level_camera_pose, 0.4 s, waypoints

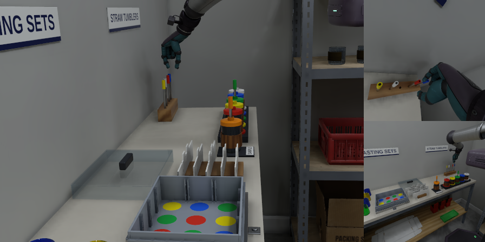R -47 194 1620, 1 100 0, -76 0 65, 16, tips 15 25 125, 15 69 125, 6 43 74, -10 41 66, -21 39 60. Base. Camera 385, -1 25 97, 100 5 0
R488548655501600500424500565016t500500500i500500500m500500500r500500500l500500500 B500500500

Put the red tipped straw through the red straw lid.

R483553660500600501424500565016i499500500
